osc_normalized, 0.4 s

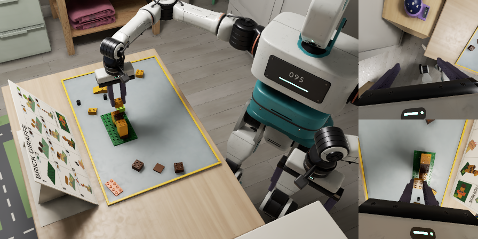R 400 -534 117, -1 0 -100, 86 -51 -1, 31. L 475 180 284, 0 0 -100, 0 -100 0, 128. Base. Camera 1082 162 1193, -54 -33 -77, -58 81 6

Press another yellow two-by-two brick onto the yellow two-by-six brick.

[0.133, 0.043, 0.001, -0.003, 0.004, 0.055, 0.69, 0.000, 0.000, 0.000, 0.000, 0.000, 0.000, -1.00, 0.000, 0.000, 0.000]
